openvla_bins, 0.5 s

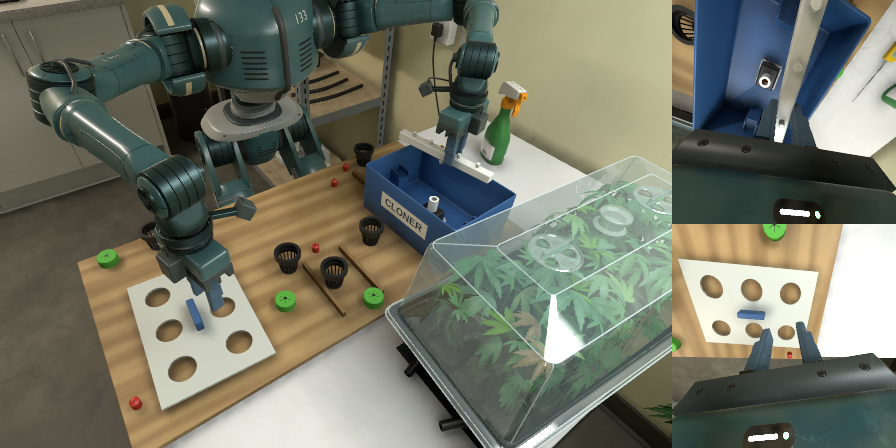R -197 108 639, -1 73 68, 75 46 -48, 34. L 249 -144 891, -1 71 70, 69 -50 52, 19. Base. Camera 681, 1 -73 -68

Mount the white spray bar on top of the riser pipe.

128 128 128 128 128 128 78 138 151 125 127 150 150 1 128 128 128
